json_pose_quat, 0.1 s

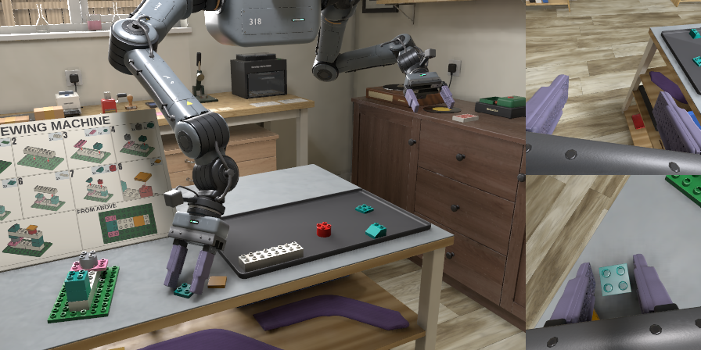R 616 -459 20, 39 -47 -79, -77 -64 0, 44. L 295 395 202, 82 -27 -51, -34 -94 -5, 94. Base. Camera 1356 -631 471, -86 39 -32, 42 91 -3
{"right": {"position": [0.616, -0.459, 0.020], "rotation": [0.138, 0.856, -0.402, 0.295], "gripper": 0.044}, "left": {"position": [0.295, 0.395, 0.202], "rotation": [0.063, 0.855, -0.162, 0.489], "gripper": 0.094}, "base": [0.000, 0.000, 0.000]}

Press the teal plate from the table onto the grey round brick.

{"right": {"position": [0.615, -0.459, 0.020], "gripper": 0.006}}
